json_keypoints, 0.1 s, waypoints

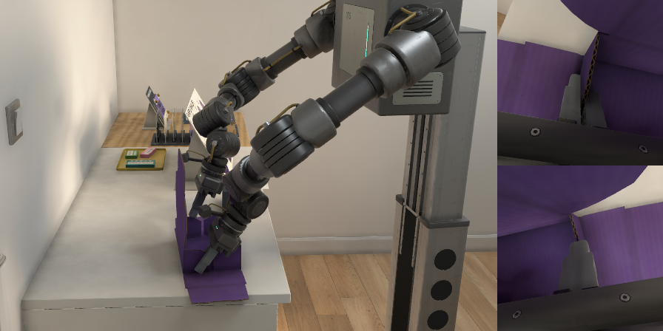R 518 -127 74, 40 4 -92, 0 -100 -4, 0. L 525 86 19, 58 0 -82, 0 -100 0, 2. Base. Camera 680 1499 745, -18 -93 -31, -98 18 1
{"right": {"points": [470.0, -131.7, 184.3, 517.6, -117.0, 74.7, 517.6, -137.0, 73.9]}, "left": {"points": [455.5, 85.5, 116.5, 524.9, 74.4, 18.6, 524.8, 96.7, 18.6]}, "base": [0.0, 0.0, 0.000]}

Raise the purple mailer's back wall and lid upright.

{"right": {"points": [470.8, -135.2, 185.0, 516.9, -120.9, 74.6, 517.0, -140.9, 73.9]}, "left": {"points": [453.7, 86.5, 100.7, 522.8, 75.9, 2.6, 522.9, 96.3, 2.6]}, "base": [-0.1, 0.0, 0.000]}
